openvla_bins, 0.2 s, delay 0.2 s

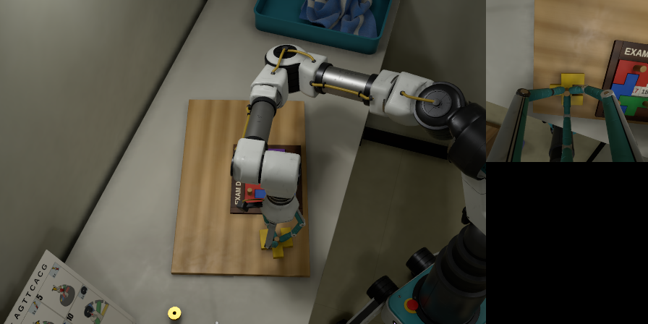R 82 185 1490, 1 57 82, 41 -75 52, 8, tips 0 -11 198, 9 6 198, -8 5 197. Camera 2166, -1 -57 -82

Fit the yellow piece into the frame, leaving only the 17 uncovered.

128 123 122 128 128 128 0 128 128 128 128 128 128 128 128 128
